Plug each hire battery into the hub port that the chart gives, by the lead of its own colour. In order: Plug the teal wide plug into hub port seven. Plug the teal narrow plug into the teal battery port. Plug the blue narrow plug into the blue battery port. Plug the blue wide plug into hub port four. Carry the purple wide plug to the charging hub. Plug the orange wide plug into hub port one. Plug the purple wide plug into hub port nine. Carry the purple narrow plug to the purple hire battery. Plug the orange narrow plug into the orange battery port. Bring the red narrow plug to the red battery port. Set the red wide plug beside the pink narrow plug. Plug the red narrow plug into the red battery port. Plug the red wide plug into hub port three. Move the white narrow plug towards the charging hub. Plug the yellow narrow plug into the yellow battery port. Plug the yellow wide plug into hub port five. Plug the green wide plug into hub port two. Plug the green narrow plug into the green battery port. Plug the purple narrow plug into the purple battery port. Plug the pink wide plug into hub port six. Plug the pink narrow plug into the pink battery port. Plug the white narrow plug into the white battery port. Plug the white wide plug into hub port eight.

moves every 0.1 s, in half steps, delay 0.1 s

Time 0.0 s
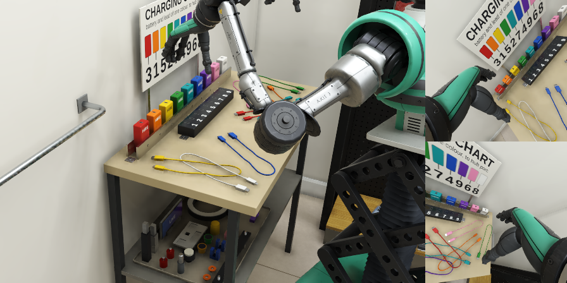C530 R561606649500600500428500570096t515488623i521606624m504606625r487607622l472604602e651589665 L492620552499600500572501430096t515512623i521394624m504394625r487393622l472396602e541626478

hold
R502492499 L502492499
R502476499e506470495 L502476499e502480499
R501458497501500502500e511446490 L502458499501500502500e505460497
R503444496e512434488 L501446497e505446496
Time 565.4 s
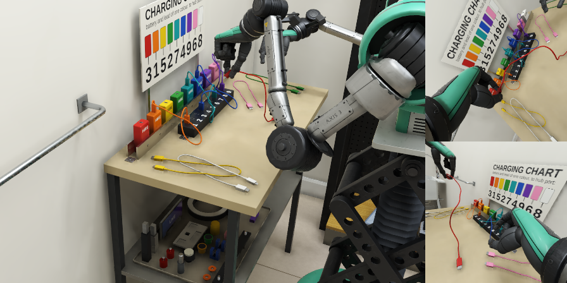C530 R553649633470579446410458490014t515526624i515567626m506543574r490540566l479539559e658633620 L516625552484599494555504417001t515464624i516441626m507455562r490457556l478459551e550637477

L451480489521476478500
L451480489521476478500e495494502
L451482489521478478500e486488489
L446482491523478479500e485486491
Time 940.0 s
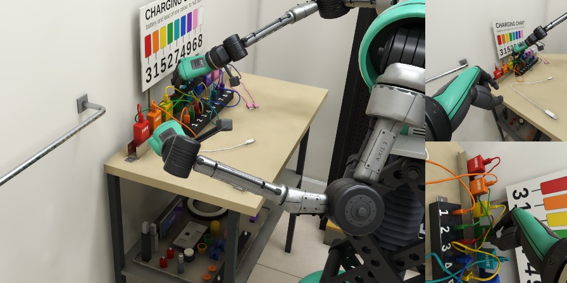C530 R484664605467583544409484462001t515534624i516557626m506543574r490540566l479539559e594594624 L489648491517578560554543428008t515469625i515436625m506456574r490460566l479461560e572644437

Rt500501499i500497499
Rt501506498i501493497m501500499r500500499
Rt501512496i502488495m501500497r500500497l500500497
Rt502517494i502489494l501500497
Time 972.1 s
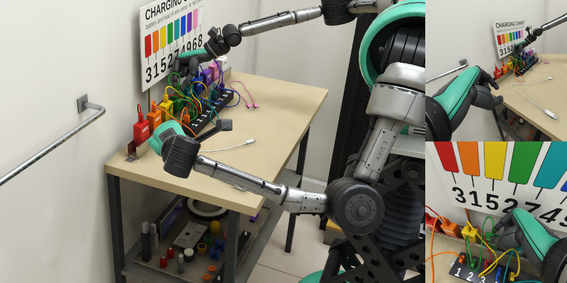C530 R482661608470584455411492544002t512535625i517557627m507545563r490543556l478542551e600601626 L489648491517578560554543428008t515469625i515436625m506456574r490460566l479461560e572644437

hold
Rm500500501
hold
hold
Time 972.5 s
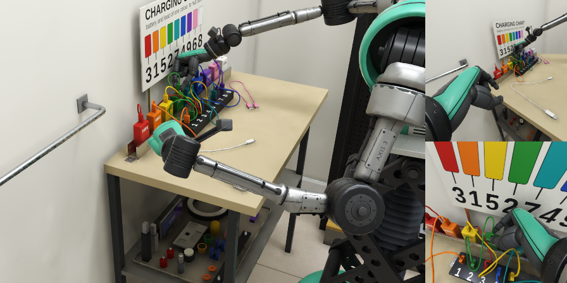C530 R482661608470584455411492544002t513534625i516557627m507545563r489543557l478542551e600601626 L489648491517578560554543428008t515469625i515436625m506456574r490460566l479461560e572644437

R500500500500506496500t503513496i502486495
R498498501499512494500t503514496m500500499
R497496499497518493500r500500499e493488499
R497496499497520493500
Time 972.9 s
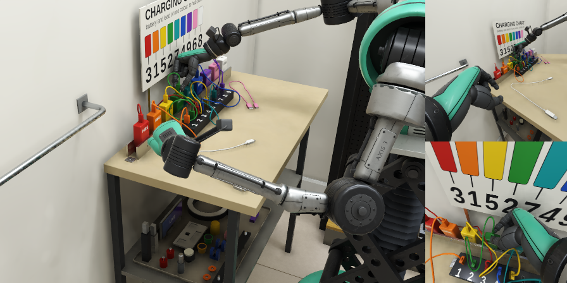C530 R482661608470585456412494548002t513534625i516557626m507545564r489543557l478542551e599600626 L489648491517578560554543428008t515469625i515436625m506456574r490460566l479461560e572644437

R497498499
R499500498499504498500
R500502500
R500504500500502500500
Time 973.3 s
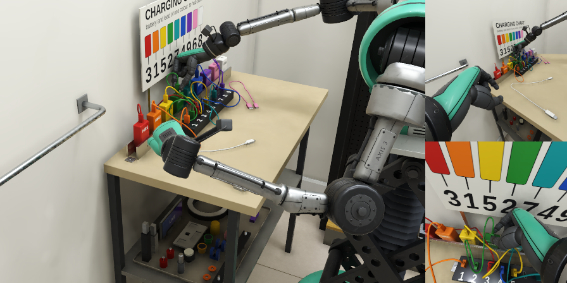C530 R481661608469585457417498555002t512534625i516557626m507545563r490543556l478542551e598599626 L489648491517578560554543428008t515469625i515436625m506456574r490460566l479461560e572644437

R500506500
hold
hold
R502504499
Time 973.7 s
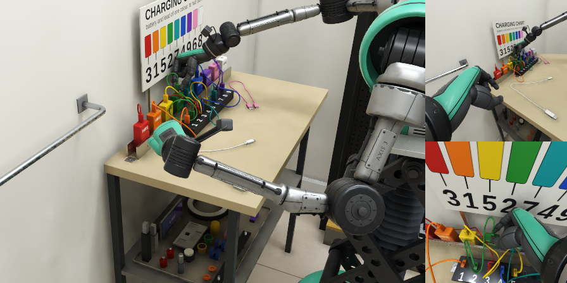C530 R481661608469585458417498556002t512534625i516557626m507545563r490543556l478542551e598599625 L490648491517578560554543428008t515469625i515436625m506456574r490460566l479461560e572644437

hold
hold
hold
R499506498t504519494i503481493
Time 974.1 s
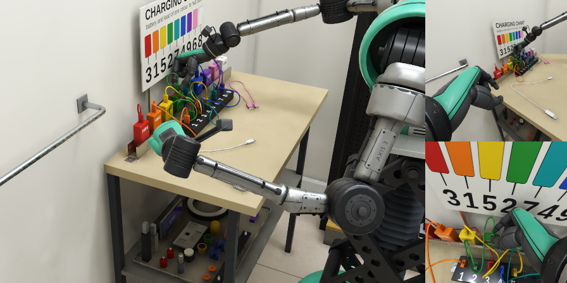C530 R481661608469585458417498556002t512534625i516557626m507545563r490543556l478542551e598599625 L490648491517578560554543428008t515469625i515436625m506456574r490460566l479461560e572644437

Rt504522492i504478491
R501508497t504523492
R500508500i504478491
R501508497
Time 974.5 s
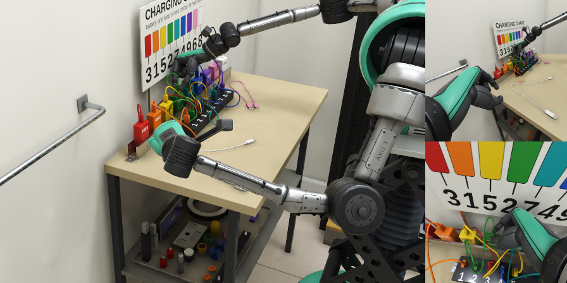C530 R481661608469585458417498556001t512535625i517556626m507545563r490543556l478542551e598599625 L490648491517578560554543428008t515469625i515436625m506456574r490460566l479461560e572644437

hold
hold
R499510498
hold
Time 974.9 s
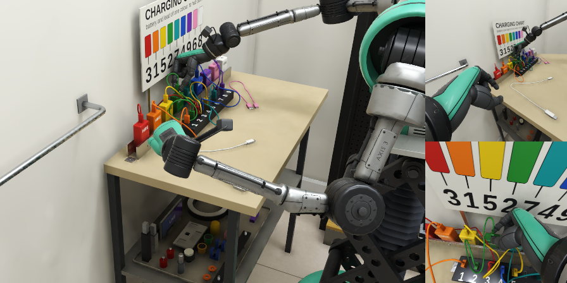C530 R481661608469585458417498556001t512535625i517556626m507545563r490543556l478542551e598599625 L490648491517578560554543428008t515469625i515436625m506456574r490460566l479461560e572644437

hold
hold
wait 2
Rt506530487i505470485
R499512498500502500500t506532486i505468484
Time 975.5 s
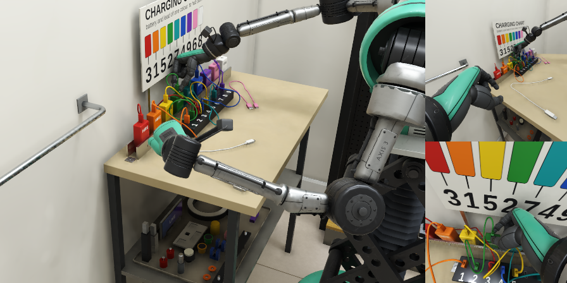C530 R481661608469585458417498556001t512535625i517556626m507545563r490543556l478542551e597600625 L490648491517578560554543428008t515469625i515436625m506456574r490460566l479461560e572644437

R500514500t507533486
R501514502499502498500
hold
R501514497i505468483
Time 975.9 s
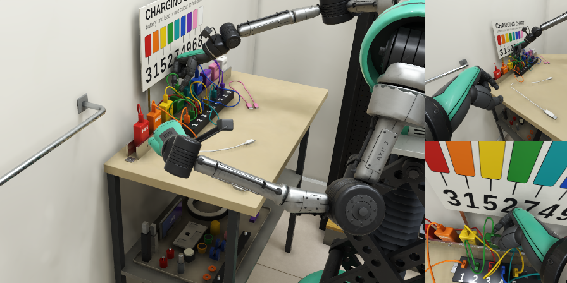C530 R481661608469585458418497557000t511535625i517555626m507545563r490543556l478542551e597600625 L490648491517578560554543428008t515469625i515436625m506456574r490460566l479461560e572644437

R502514499
hold
R500514500
hold
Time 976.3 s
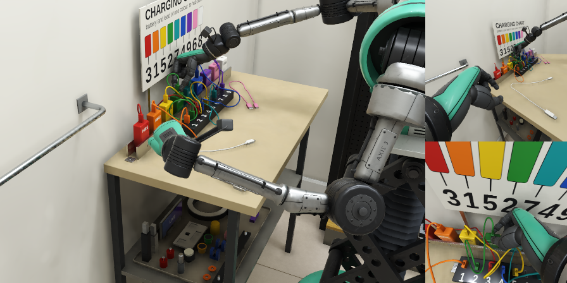C530 R481661608469585458418498557000t511535625i517555626m507545563r490543556l478542551e597600625 L490648491517578560554543428008t515469625i515436625m506456574r490460566l479461560e572644437

hold
hold
hold
R500516500500506500500t508537482i506465480
R500518500500508500500t508538482
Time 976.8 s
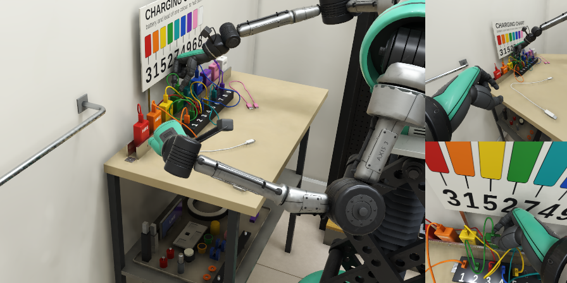C530 R481661608469585458418498557000t511535625i517555626m507545563r490543556l478542551e597600625 L490648491517578560554543428008t515469625i515436625m506456574r490460566l479461560e572644437

R501518502499508498500i506464479
R502518504499506498500
R500518500499506498500
R501518497
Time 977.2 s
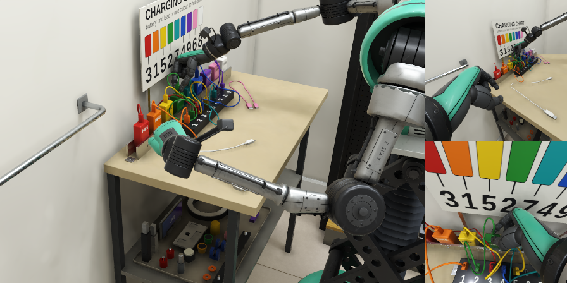C530 R481661608467585460420497561000t509535625i517554626m507545563r490543556l478542551e597600625 L490648491517578560554543428008t515469625i515436625m506456574r490460566l479461560e572644437

R502516499500504500500
R503516503500504500500
Rt510515492i502492495
Rm500499500
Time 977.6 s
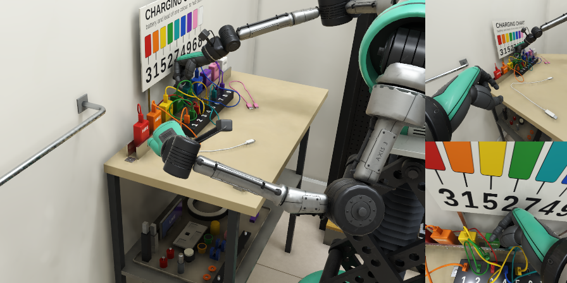C530 R480663607466586461422497562000t509557616i521529614m507546563r490543556l478542551e597601625 L489648491517578560555543428008t515469625i515436625m506456574r490460566l479461560e572644437

Rt509513494
hold
hold
hold
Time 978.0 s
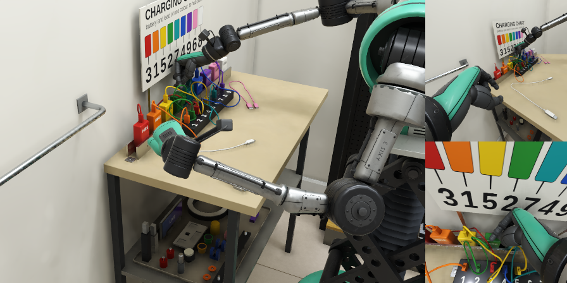C530 R480663608466586462422497562000t510557616i521530615m506546563r490543556l478542551e597601624 L490648491517578560554543428008t515469625i515436625m506456574r490460566l479461560e572644437

hold
hold
hold
hold
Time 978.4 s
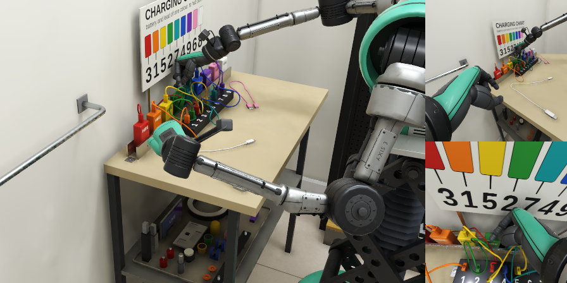C530 R480663608466586462422497562000t510557616i521531615m506547563r490543556l478542551e597601624 L490648491517578560554543428008t515469625i515436625m506456574r490460566l479461560e572644437

hold
hold
R503500503t508509495i501496496m500499500r500500501
R504492500498500501500t505494502i498511504m500498504r500499502l500500502
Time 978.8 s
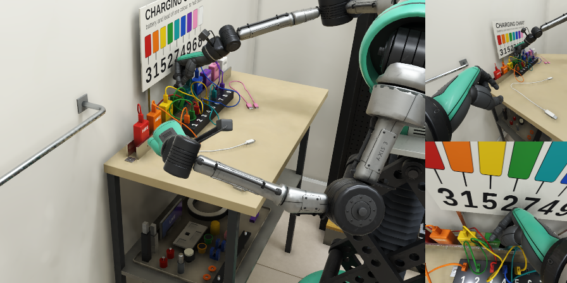C530 R481663608466586462422497562000t509557616i521531615m506547563r490543556l478542551e597601624 L490648491517578560554543428008t515469625i515436625m506456574r490460566l479461560e572644437

R507480501503496501500t505477507i495529509m500497508r500498507l501497505
R512468502509494500500t505471508i495534510m500498510r500499505l501497507
R518464501516488502500r500499503l500498507
R524470500522482501500t505481505m500500504r500500502e518472521
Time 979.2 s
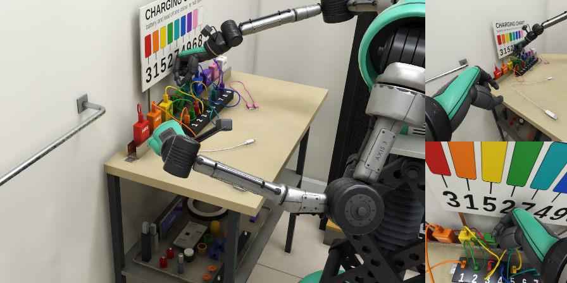C530 R482659608467587463420496560000t508546619i518544619m507544571r490541562l479539556e599599626 L489648491518578560554543428008t515469625i515436625m506456574r490460566l479461560e572644437

R526474504524478500500t503493501r500500502l500500502
R526476504526478500500t501498500r500500502
R528474503526478500500r500500502
R528474503526480500500
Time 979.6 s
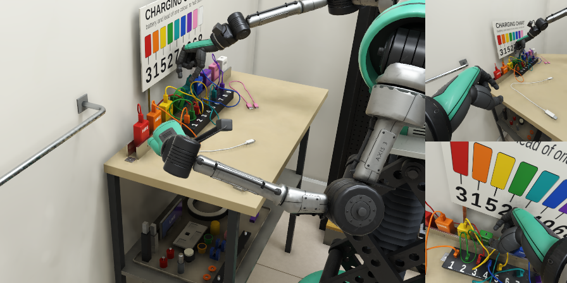C530 R488653609472593476412485545012t515527624i516566625m507544575r490541564l478539560e603594630 L489648491518578560554543428008t515469625i515436625m506456574r490460566l479461560e572644437

R521480504520484500500
R514488503513488501500r500499501
R506494499
R503498501502498499500
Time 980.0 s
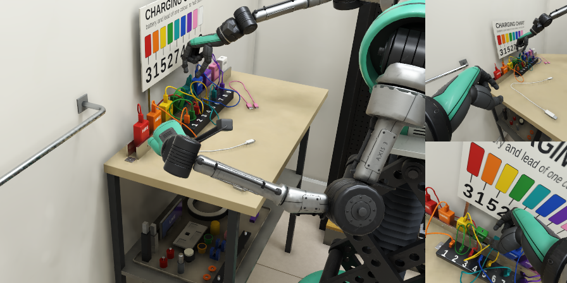C530 R492649610473595486408479532012t515527624i516566625m507544575r490540566l478539560e607591633 L490648491517578560554543428008t515469625i515436625m506456574r490460566l479461560e572644437

hold
hold
hold
R509496500498500501500t501502500i500498500l500500499 L500496515t500502499i500499500
R522492501494498501500t501507498i501493498m500500498r500501498l500500498 L499492533
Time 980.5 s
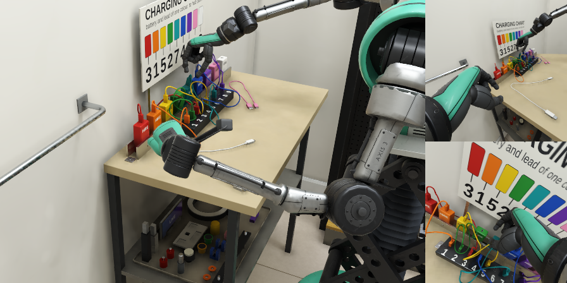C530 R492649610474596486408479532012t515527624i516566625m507544575r490540566l478539560e607590633 L489648491517578560555543428008t515469625i515436625m506456574r490460566l479461560e572644437

R539490505487498501500t500502500i500498500m500500499r500501500l501500500 L497488558497498499500t500501500
R554488509483498501500t500499501i499502501 L496484580497496497500
R571490513478496501500i499504501m500500501r500500501 L494480596497496497500
R583494516475496502500e586488526 L495478603
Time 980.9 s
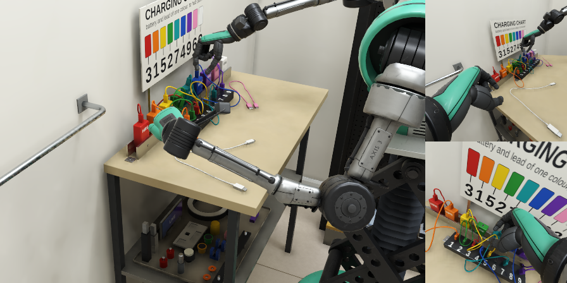C530 R501647611473594477407482533010t515529624i515564626m507544573r490541566l479539560e615590637 L489646505518579559556541428010t515471625i515436625m506456574r490460566l479461560e569644440

R587506519474496500500 L494476605499496498500
R588516521473496499500 L494478605497496497500
R587528523472496497500 L494480605497496497500
R583534525473496499500 L493480604497494497500
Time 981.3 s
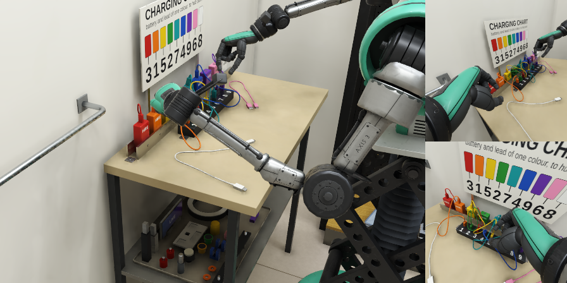C530 R520648614474588459407487533011t515529625i515565625m507544574r490541566l479539560e633588641 L487641527519580557558538428009t515471625i515436625m506456574r490460566l479461560e563644449

R573532523475496498500 L494482605497494497500
R559526520480498498500 L494486605496492495500
R542518512486498497500 L494492605495490493500
R527512506490498498500 L492496606494490492500e474484577
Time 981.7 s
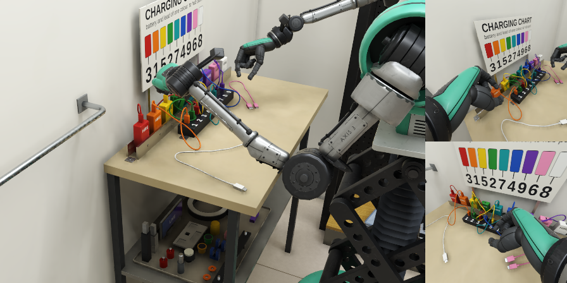C530 R534654618475580445406494533011t515529625i515565625m507544574r490541566l479539560e647589642 L486638549519581556563534430009t515471625i515436625m506456574r490460566l479461560e555642461

R512506503 L493498608492490491500e469474568
L495498609492490491500e458460549
L494498607492488491500e449450538
L493500604493488490500e448442540
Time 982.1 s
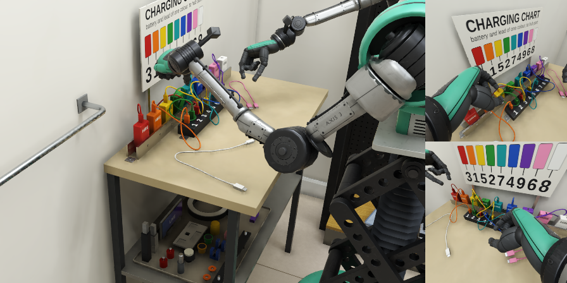C530 R537656619476579443406495533011t515529625i515565625m507544574r490541566l479539560e649589641 L485637569521582553568526432009t515471625i515436625m506456574r490460566l479461560e548636474

L493504599494488492500e455438546
L491508589494490492500e469442553
L494522566495492493500e487464551
L496536541496494495500
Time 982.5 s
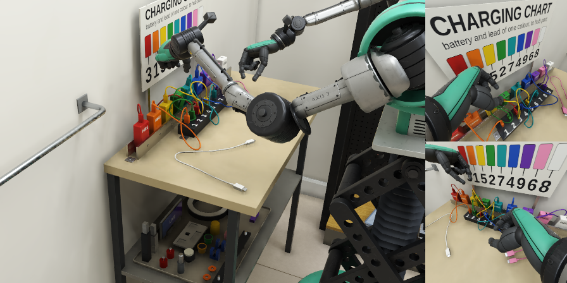C530 R537656619476579443406495533011t515529625i515565625m507544574r490541566l479539560e649589641 L483638592523584550575517436009t515471625i515436625m506456574r490460566l479461560e539624484

L497544519
R501498497 L498546505500496500500
L500540500
L502524499
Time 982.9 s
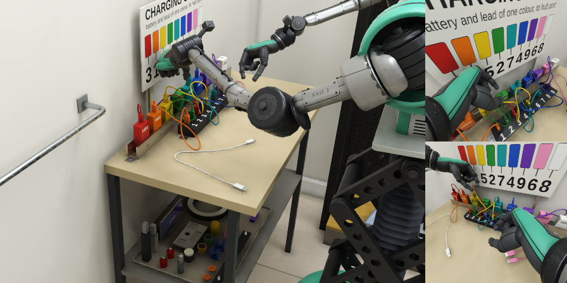C530 R537656618477579443406495533011t515529625i515565625m507544574r490541566l479539560e649589641 L483648596523584549577515438009t515471625i515436625m506456574r490460566l479461560e540623490

L502512499
hold
L500500500499500498500
hold
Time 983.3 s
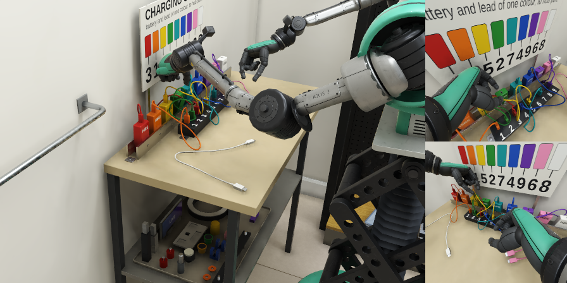C530 R537656619476579443406495533011t515529625i515565625m507544574r490541566l479539560e649589641 L483650596523584549577515438009t515471625i515436625m506456574r490460566l479461560e541624489

L500498500500500500500
hold
hold
L500510500
L500522500
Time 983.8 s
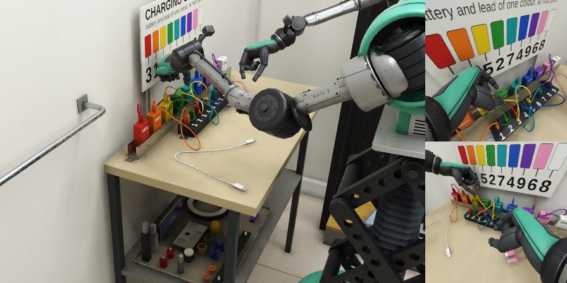C530 R537656619476579443406495533011t515529625i515565625m507544574r490541566l479539560e649589641 L483650596523584549577515438009t515471625i515436625m506456574r490460566l479461560e541624490

L501530502
L501528506
L501522506
L503514507
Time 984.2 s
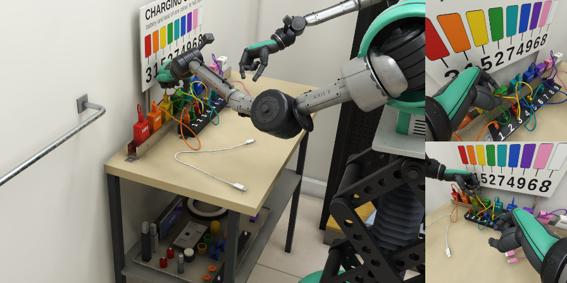C530 R537656618477579443406495533011t515529625i515565625m507544574r490541566l479539560e649589641 L483656597523584549577514438009t515471625i515436625m506456574r490460566l479461560e542625491

hold
hold
hold
hold
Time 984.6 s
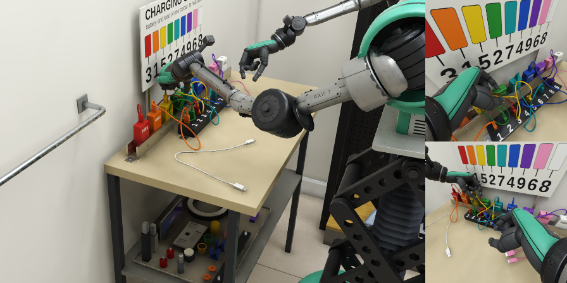C530 R537656618476579443406495533011t515529625i515565625m507544574r490541566l479539560e649589641 L483657598523584549577515438009t515471625i515436625m506456574r490460566l479461560e542625492

Lt500494500i500504500
hold
Lt500494500i500505500
Lt500495500i500505500
Lt500495500i500505500
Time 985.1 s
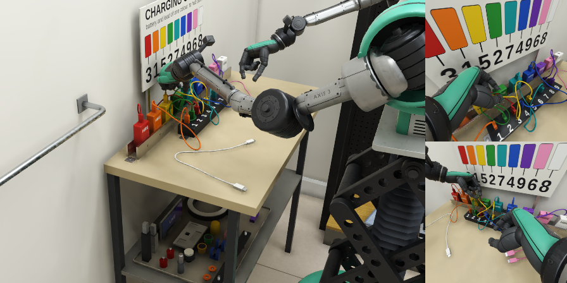C530 R537656618476579443406495533011t515529625i515565625m507544574r490541566l479539560e649589641 L483657598523584549577515438002t515465625i515439625m506456574r490460566l479461560e542625492

Lt500495500i500505500
Lt500494500i501505500
Lt500493500i501506500
Li501506499
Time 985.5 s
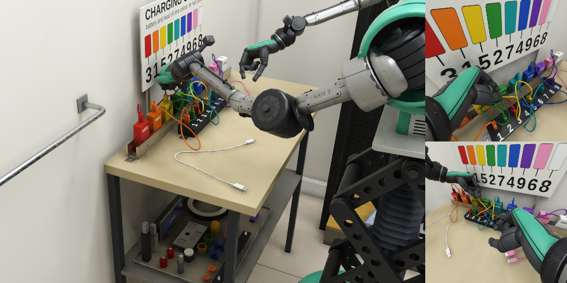C530 R537656618476579443406495533011t515529625i515565625m507544574r490541566l479539560e649589641 L483657598523584549577515438000t515460625i516444626m506456574r490460566l479461560e542625492

Lt500493499i501508498
Lt500493498i500505499
Lt501487496i502510497m500500499r500500499l500500499
Lt502480493i503516494m500500497r500500497l500500497
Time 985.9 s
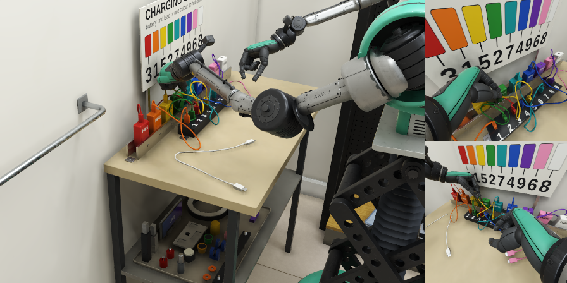C530 R537656618476579443406495533011t515529625i515565625m507544574r490541566l479539560e649589641 L483657598523584549577515438000t515459626i516446626m506456574r490460566l479461560e542625492

Lt502476492i503519493
Lm500500497r500500497l501500497
Lm500500497r500500497l501499497
Li499517493m500500497r500500497
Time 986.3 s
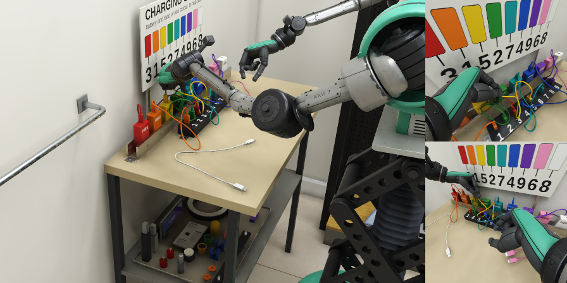C530 R537656618476579443406495533011t515529625i515565625m507544574r490541566l479539560e649589641 L483657598523584549577515438000t516456626i521449626m506456571r490460563l479461557e542625492

Lm500500497r500500497l500500498
Lm500500497r500500497l500500498
Lm500500497l500500498
L502496499m500500497r500499498l500499498
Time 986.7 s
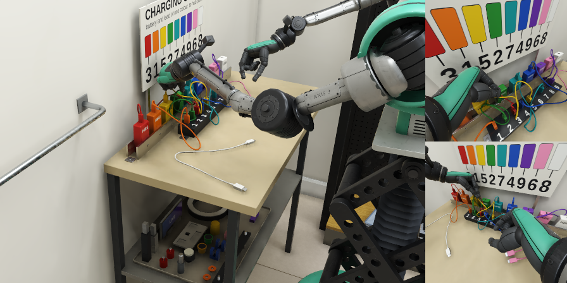C530 R537656618476579443406495533011t515529625i515565625m507544574r490541566l479539560e649589641 L483657598523584549577514438000t510456625i517450625m506455569r490460559l479460554e542625492

L502490499
L501482497m500500497r499499499l500499499
L499476498r499499499l500499499
L500472500m500500497
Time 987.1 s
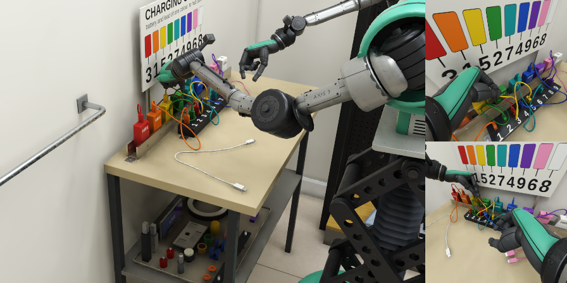C530 R537656619476579443406495533011t515529625i515565625m507544574r490541566l479539560e649589641 L483655597523584549577515438000t510456625i517450625m506454567r490459557l479459552e542625491

L502468499r500499499
L502468499r500499499
L502468499t505501499i500499500m501502500r500500502l501501502
L502476499m501503504r500501505l501502505
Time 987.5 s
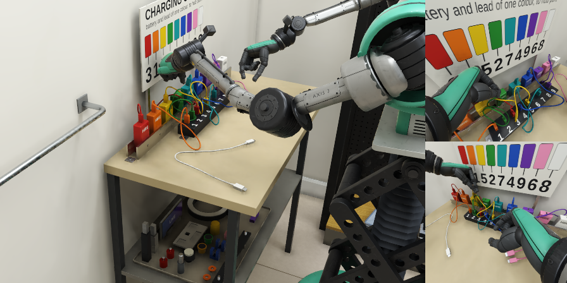C530 R537656619476579443406495533011t515529625i515565625m507544574r490541566l479539560e649589641 L484649597523584549577515438000t510456625i517450625m506453566r490458556l478458551e541624491

L502488499t504501499i501498501m500502506r500501507l501502506
Lm500501506r500501506l500501505
hold
Lt503494498i501503499m500500501r500500501
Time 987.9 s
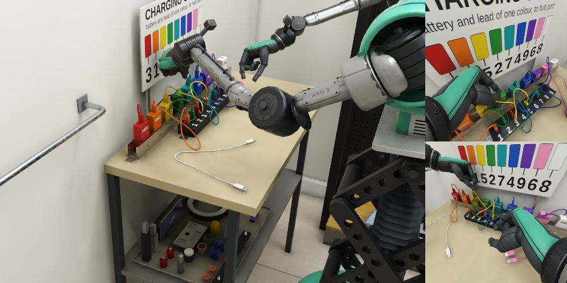C530 R537656618476579443406495533011t515529625i515565625m507544574r490541566l479539560e649589641 L484646597523584549577515438000t512460625i518449626m506456571r490460563l479461557e540623490

Lt502494498i500505498m500500498r500499498l500500499
Lm500500497l500500498
Lt502498499i500499500m500500499r500500499
Li500497501m500500501r500501501l501500501
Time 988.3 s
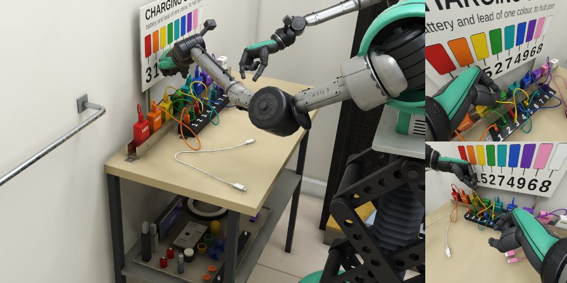C530 R537656618476579443406495533011t515529625i515565625m507544574r490541566l479539560e649589641 L484646597523584549577515438000t512460624i518451625m506456570r490459563l478461557e540623490

Lt502497499m500500503r500501502
Lt502496499i500499500r500500502
Lt502494499i501503499m499500500r500499500
Lt502496499i501501500m500500499
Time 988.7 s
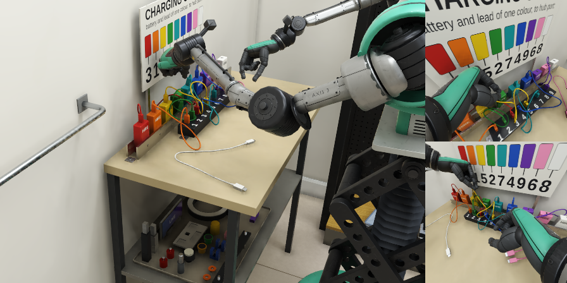C530 R537656619476579443406495533011t515529625i515565625m507544574r490541566l479539560e649589641 L484646597523584549577515438000t512460624i518450625m506456573r490460565l479461558e540623491

Lt502502499i500494501m500500501r500500501
Lt502510500i499487501l500500501
Lt501512500i498484501m500500502
Li498489499r500500501l500500501
Lt500504500i498495499
